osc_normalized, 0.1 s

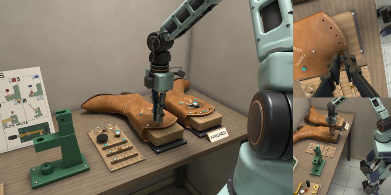R 469 -194 917, 1 0 -100, -96 30 -1, 11. Base. Camera -23 380 1345, 63 -65 -42, -72 -69 0

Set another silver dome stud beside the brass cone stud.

[-0.002, -0.001, -0.006, 0.000, 0.000, 0.000, 1.00, 0.000, 0.000, 0.000]
